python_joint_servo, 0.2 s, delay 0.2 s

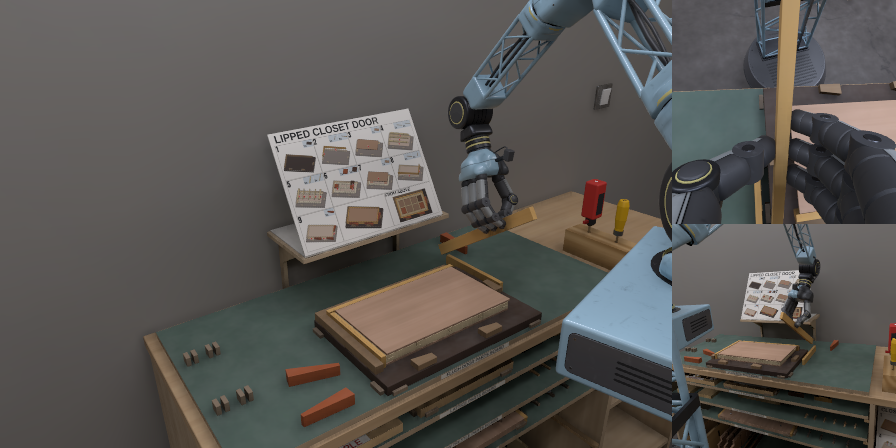R joints 46 50 19 92 -15 73 -89, 546 -315 1075, -46 27 -84, 38 92 8, 6, tips 0 -18 175, 30 11 177, 0 11 177, -30 11 177. Torso joints 699. Base. Camera -25 807 1610, 64 -65 -40, -72 -69 -5
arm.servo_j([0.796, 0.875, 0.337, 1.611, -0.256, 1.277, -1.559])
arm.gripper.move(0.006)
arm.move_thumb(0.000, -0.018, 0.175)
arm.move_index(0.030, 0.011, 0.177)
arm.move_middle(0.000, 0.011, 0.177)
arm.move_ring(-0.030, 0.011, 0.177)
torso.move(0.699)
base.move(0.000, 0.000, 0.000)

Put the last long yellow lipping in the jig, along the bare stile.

arm.servo_j([0.804, 0.916, 0.325, 1.612, -0.243, 1.229, -1.540])
arm.gripper.move(0.000)
arm.move_thumb(0.000, 0.001, 0.167)
arm.move_index(0.030, 0.001, 0.173)
arm.move_middle(0.000, 0.001, 0.172)
arm.move_ring(-0.030, -0.003, 0.170)
